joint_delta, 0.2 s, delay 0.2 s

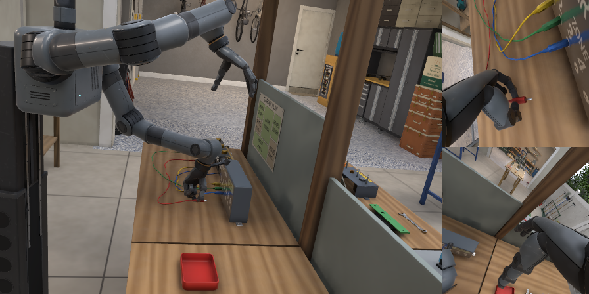R joints 95 44 -62 86 -111 88 -119, 585 22 511, 0 0 -100, 100 0 0, 96, tips 17 -13 122, 29 106 123, 6 107 125, -18 107 121. L joints 19 13 -27 80 29 -104 158, 503 142 42, 14 -50 -86, 63 -63 46, 0, tips 17 -34 107, 25 -55 108, 6 -45 63, -14 -42 56. Torso joints 869. Base. Camera 592 -1207 705, -2 95 -30, 99 6 13

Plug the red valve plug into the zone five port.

Rt500500500 L506499500492501501497499t504487494i499512493m500500500r500500500 B500500500
